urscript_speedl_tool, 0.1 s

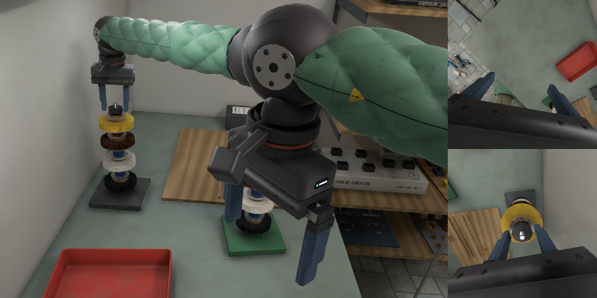R -284 463 1075, -2 100 0, -100 -2 -6, 50. L 67 302 349, 0 100 0, -61 0 79, 110. Base. Camera 777, 3 48 88, 100 -6 0

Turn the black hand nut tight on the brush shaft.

speedl(in_tool([0.000, -0.001, 0.000, -0.09, 0.01, -1.97]), a=5) # right
rq_move(139) # right
speedl(in_tool([0.000, 0.000, 0.000, 0.00, 0.00, 0.00]), a=5) # left
rq_move(0) # left
set_base([0.000, 0.000, 0.00])
